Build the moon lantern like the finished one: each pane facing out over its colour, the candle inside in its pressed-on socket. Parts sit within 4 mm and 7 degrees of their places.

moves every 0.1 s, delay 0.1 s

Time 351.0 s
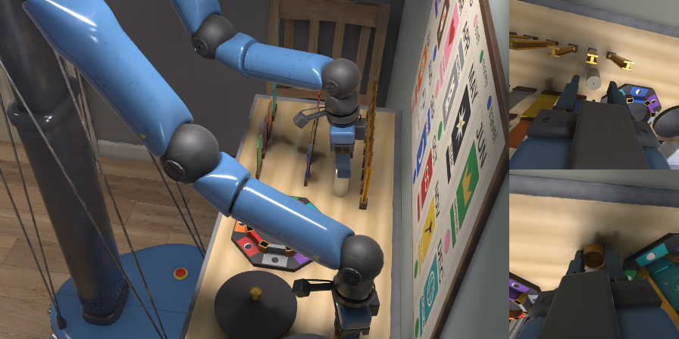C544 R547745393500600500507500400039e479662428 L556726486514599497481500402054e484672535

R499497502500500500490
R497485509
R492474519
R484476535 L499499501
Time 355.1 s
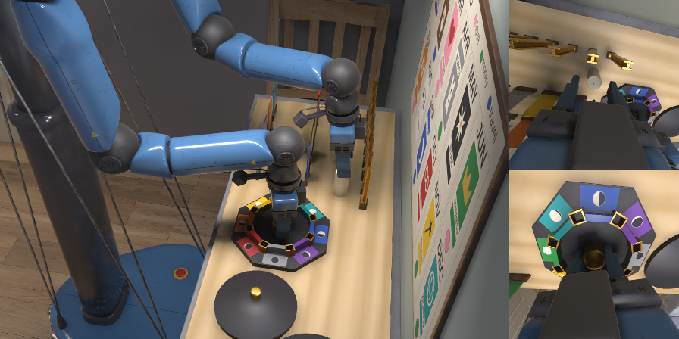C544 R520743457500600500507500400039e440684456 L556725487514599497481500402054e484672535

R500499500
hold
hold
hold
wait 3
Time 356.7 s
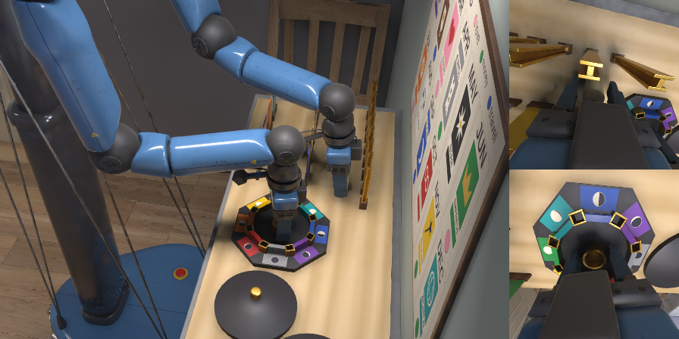C544 R520741457500600500507500400054e440684456 L556740486514599497481500402054e483672535

R474467483500505500500
R459481471500510500500
R455490461500514500500 L499500500500500500493
R458494455500516501500
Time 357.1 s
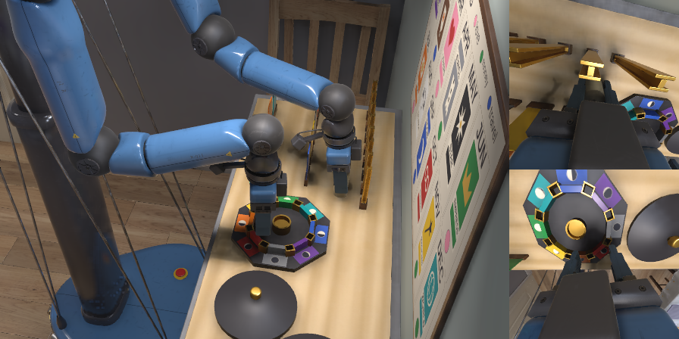C544 R508729448501600500496500400054e431685456 L556740486514599497481500402031e483672535

R461495452500517501500
R464495450500518501500 L499497499
R466495448499518501500 L493484494500502500500
R467495447499518501500 L485470486500505500500
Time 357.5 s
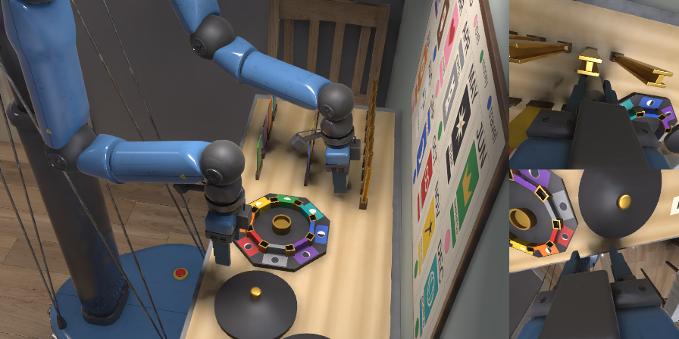C544 R490726424500600501468501405054e420684459 L554737485514599497480500402031e482673535

R467495447499516500500 L471470475501512501500
R469495448499513500500 L459478466501519501500
R474496455499508501500 L455486462500524500500
R480497464499504501500 L455492462500525500500
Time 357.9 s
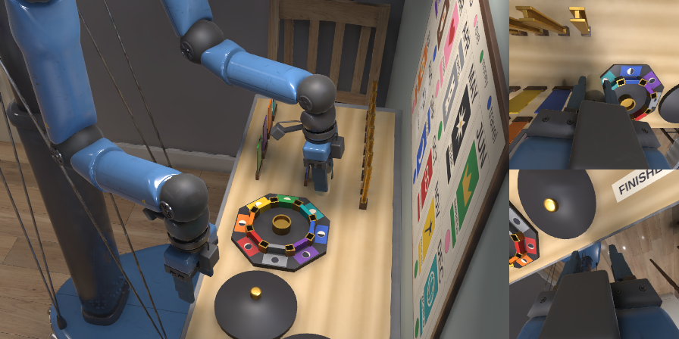C544 R477724402501600501451501413054e424685459 L539727472513599494455501411031e475675532

R488498480 L456497463500521501500
R496499494 L460501466500516501500
L473508477499509500500
L486513489499503500500
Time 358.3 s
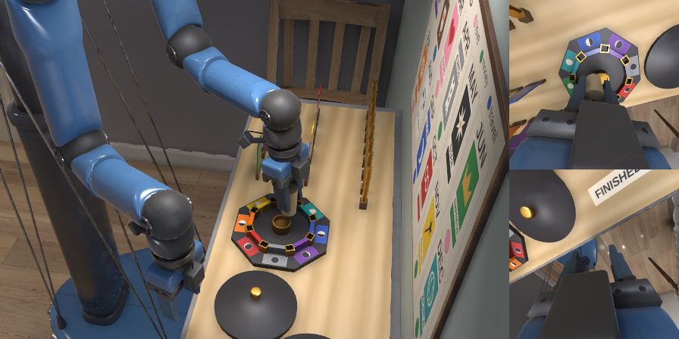C544 R474723397500600500449500414054e425685458 L522728458511599491435501424031e470675528

L495509496
L499503499
hold
hold
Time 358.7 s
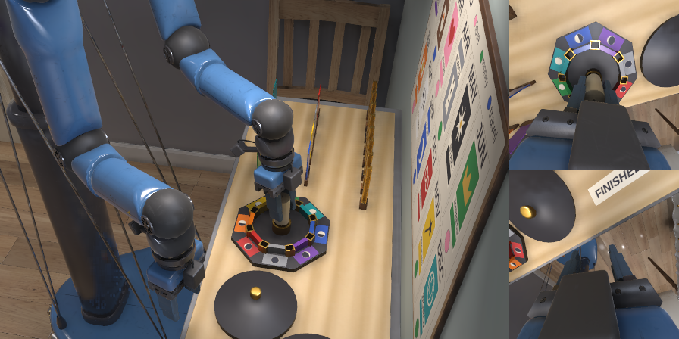C544 R474723397500600500449500414054e425685458 L521730457511599491434500424031e469675528

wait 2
R500500500
L500501500
L500503500
L500504500
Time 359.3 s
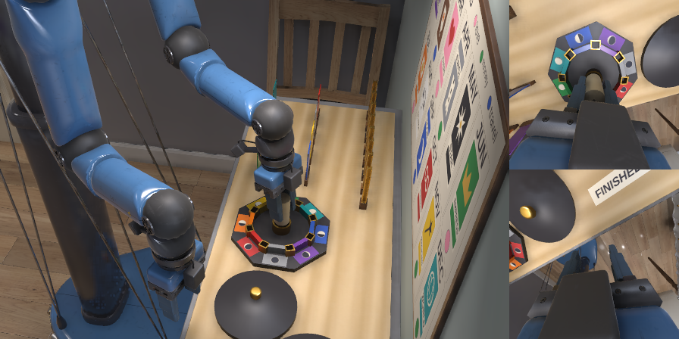C544 R474724397500600500449500414054e425685458 L521731457511599491435500424031e469675528

L500505500
L500506500
L500505500
L500505500
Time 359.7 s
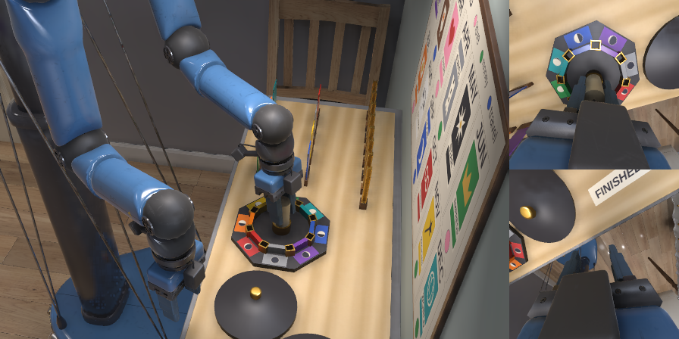C544 R474724397500600500449500414054e425685458 L521733457511599491435500424031e469675528

L500504500
L500502500
hold
hold
L500502501500500500516
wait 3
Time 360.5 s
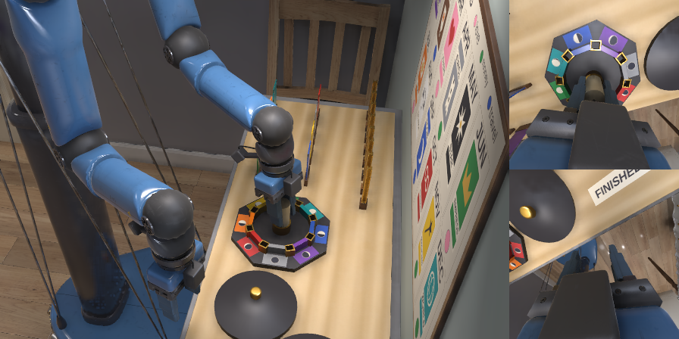C544 R474724397500600500449500414054e425685458 L521734457511599491435500424031e469675528

hold
hold
L499495500
L499476500
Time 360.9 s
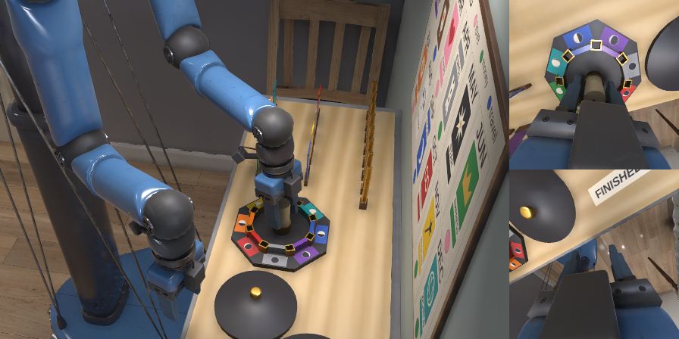C544 R474724397500600500449500414054e425685458 L521735457511599491435500424047e469675528

L501458500500501500480
L509448503502507501500
L518449507503515501500
L530463512504524501500
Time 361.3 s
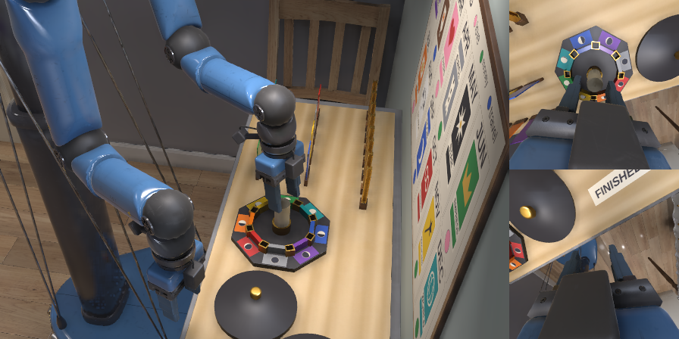C544 R474723397500600500449500414054e425685458 L522719458510599491431501427047e471674527

L539480516505530501500
L543490518506532501500
L544494519505533501500
L544497519504533502500
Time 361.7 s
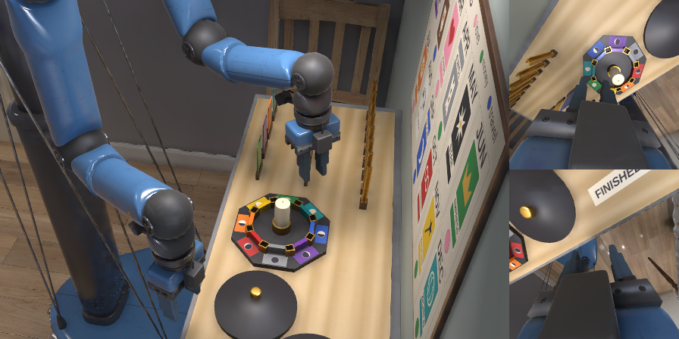C544 R474724397500600500449500414054e425685458 L538708464505600495408503462027e482669524

L544500518504532502500
L547503519503528501500
L545507518502522501500
L531514513501512501500
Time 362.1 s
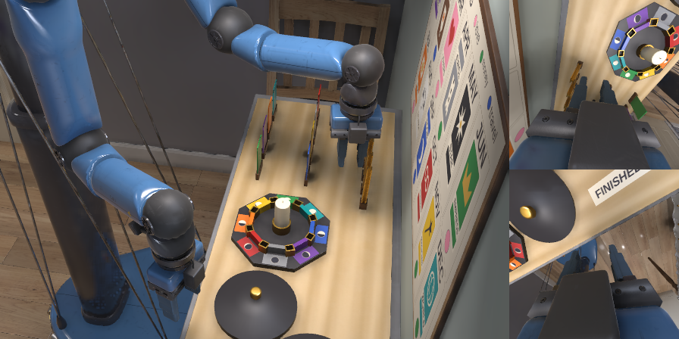C544 R474723397500600500449500414054e425685458 L558708472501600499400501508027e496659522

L516517507
L506512503
L501503500500500499500
hold
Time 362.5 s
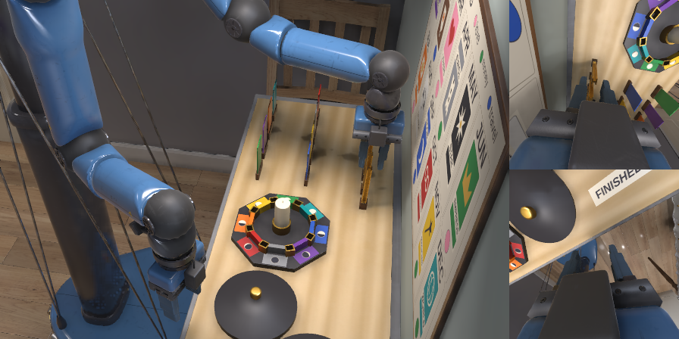C544 R474724397500600500449500414054e425685458 L567714476499600500402499519027e502654522

hold
hold
L500502500
L500515499
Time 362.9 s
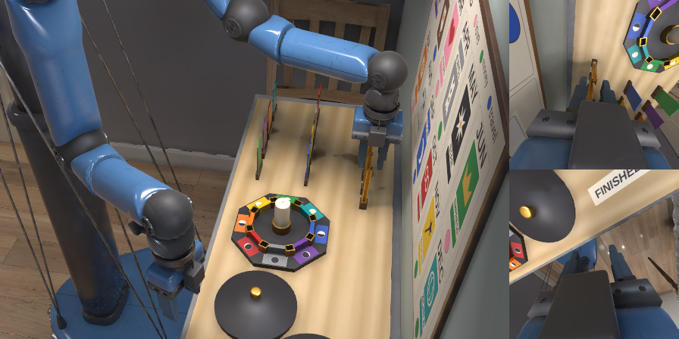C544 R474724397500600500449500414054e425685458 L567714476500600500402500519027e502654522

L499528499500500499500
L499531500
L500528500
L500519500
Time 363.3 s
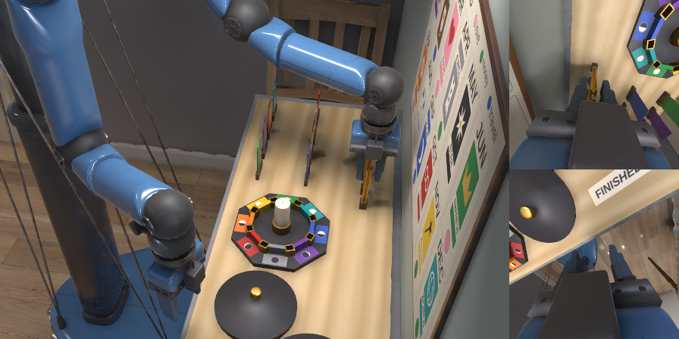C544 R474724397500600500449500414054e425685458 L567724476500600500402500519027e502653522

L500510500500500500472
L500504500
hold
hold
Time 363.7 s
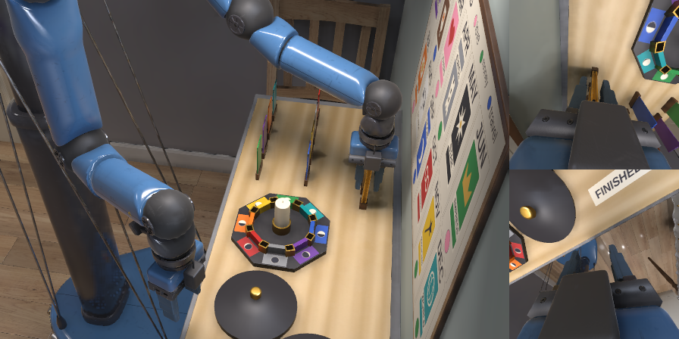C544 R474724397500600500449500414054e425685458 L567730475500600500402500519027e504651520

hold
hold
hold
hold
L500496500
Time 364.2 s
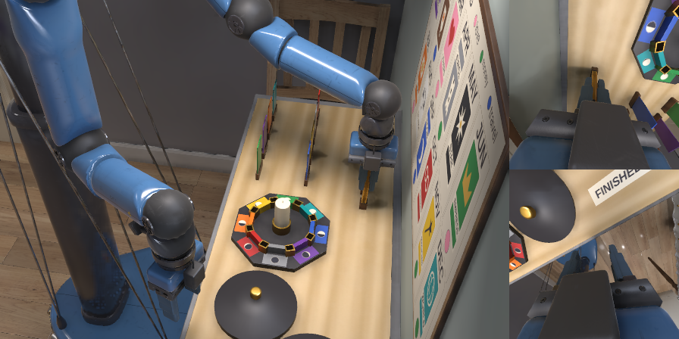C544 R474724397500600500449500414054e425685458 L567730475500600500402500519010e504651521

L500480500
L498462499500501500500
L493450494500505500500
L484450487500510500500
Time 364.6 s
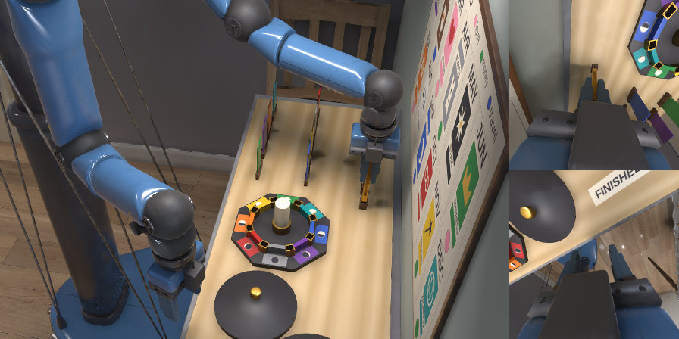C544 R474724397500600500449500414054e425685458 L567721475501600500402501519010e502654522

L472469475500513500500
L460492465500515501500
L455507461501517501500
L456513462500516500500
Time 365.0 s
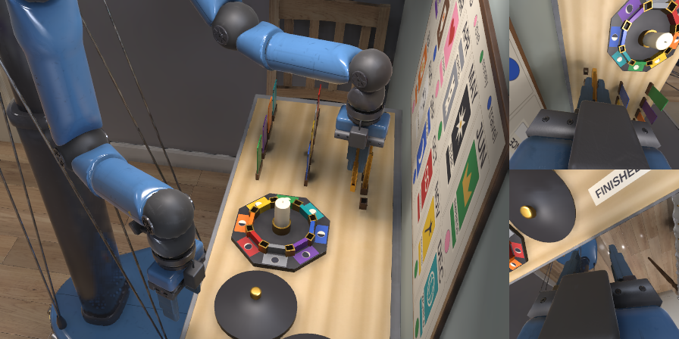C544 R474723397500600500449500414054e425685458 L555708465500600500407501537010e495657518

L460518466500512500500
L465520470500508500500
L477520480499505500500
L489518491
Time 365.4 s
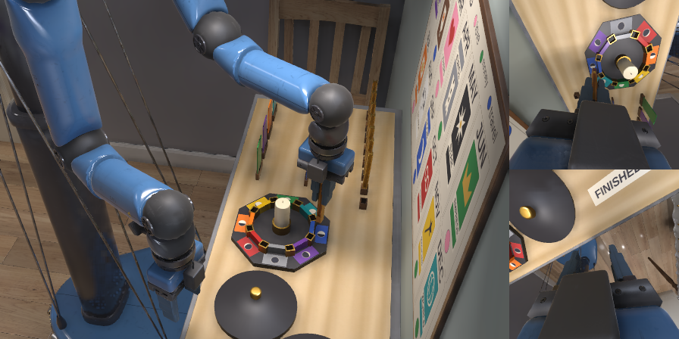C544 R474724397500600500449500414054e425685458 L538716450501600501416500554010e487658512

L496511497
hold
hold
hold
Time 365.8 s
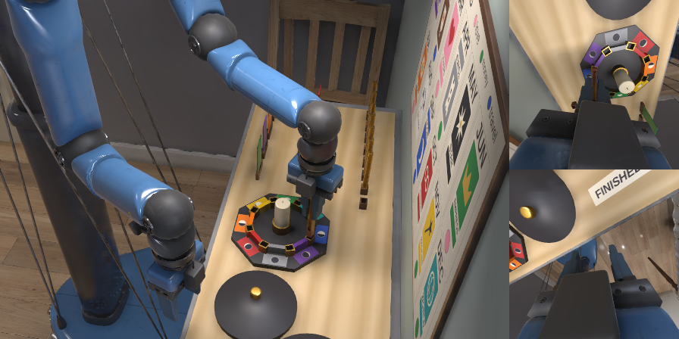C544 R474724397500600500449500414054e425685458 L534721448500600500417501555010e485658511

hold
hold
L501501500501499501500
L501503500
L500504500500500500500
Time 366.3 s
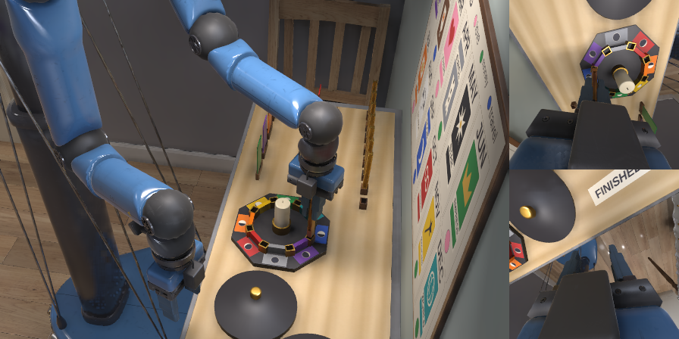C544 R474723397500600500449500414054e425685458 L535721447500600500416499555010e486658511

L499505501
L499505500
L500506501
L501507500
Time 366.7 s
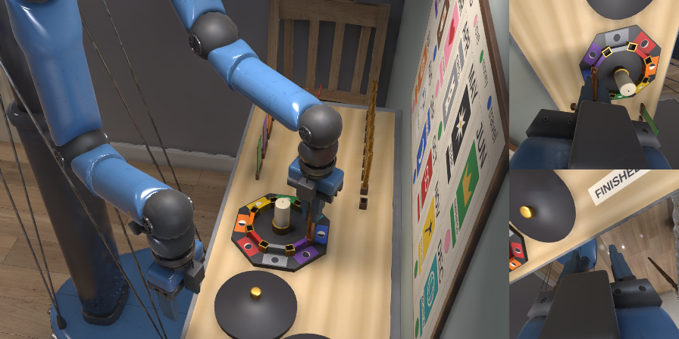C544 R474723397500600500449500414054e425685458 L535723448500600500416500555010e486658510

L501506500
L500505500
L500505501
L500504501500500500518
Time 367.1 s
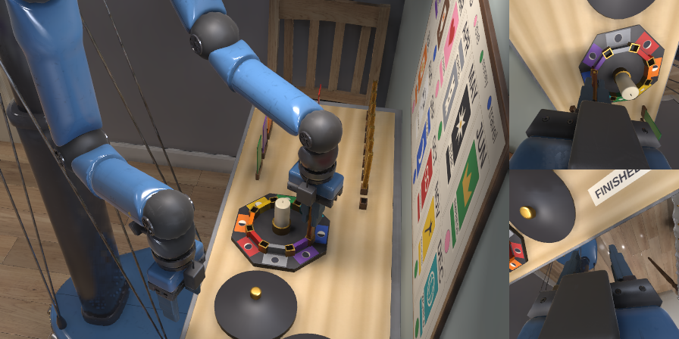C544 R474724397500600500449500414054e425685458 L535726448500600500416500555010e486657510

L500502500500500500500
hold
L500499500
hold
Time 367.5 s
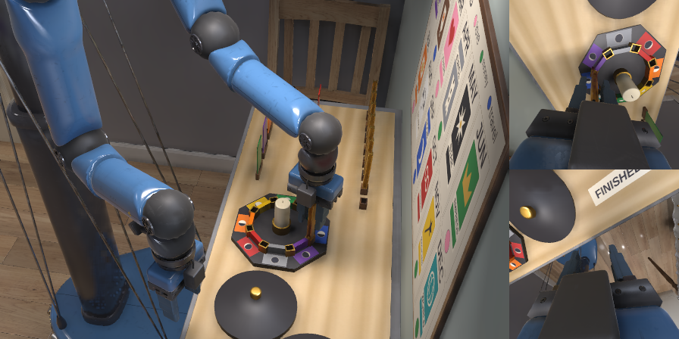C544 R474724397500600500449500414054e425685458 L535727448500600500416500555028e486657510

hold
hold
hold
hold
hold
